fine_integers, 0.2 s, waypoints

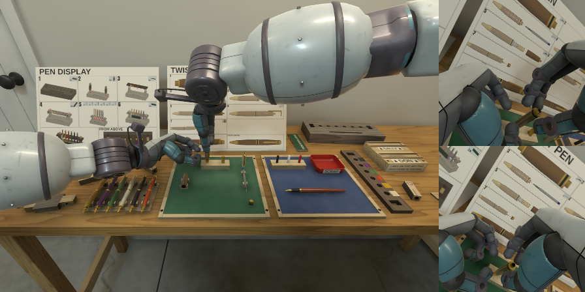R 802 39 94, 0 -3 -100, 100 0 0, 21, tips 22 37 153, 34 79 155, 9 79 154. L 808 62 45, 8 -91 -40, -99 -13 10, 13, tips 24 -34 134, 26 -81 136, 8 -54 93. Base. Head 0 32. Camera 268 0 420, 85 0 -53, 0 -100 0
80237,3912,9376,22069,22088,-269,2104,2172,3740,15298,3352,7899,15487,910,7871,15433,80844,6154,4507,16447,-13515,9648,1319,2403,-3437,13367,2599,-8144,13558,842,-5447,9265,0,0,0,35,5643

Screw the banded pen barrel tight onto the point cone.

80308,3759,9458,17349,26137,-86,2151,2180,3768,15302,3352,7891,15488,859,7875,15438,80855,6163,4486,16443,-13512,9644,1349,2401,-3446,13366,2611,-8079,13551,843,-5404,9193,-4,12,-1,31,5654
